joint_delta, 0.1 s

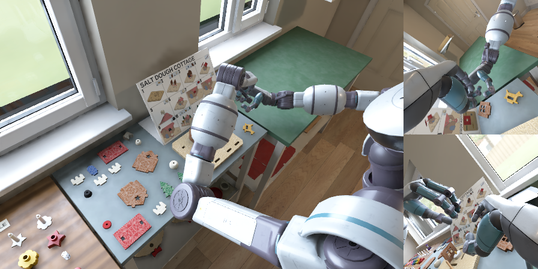R joints 53 70 -46 104 22 25 110, 696 -267 126, 16 97 -18, 95 -9 31, 21, tips 24 30 134, 25 88 136, 9 54 92. L joints 84 7 -49 101 58 -76 -24, 678 -248 197, 25 -19 -95, 0 98 -20, 21, tips 22 -37 153, 30 -78 154, 6 -78 154. Torso joints 393. Base. Camera 226 533 926, 42 -50 -75, -72 -69 6

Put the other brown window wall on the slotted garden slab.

R584512426475397516544509t499493501i499506500m500500500 L500500500500500500500499t499500500i500500500m500500500 B500500500
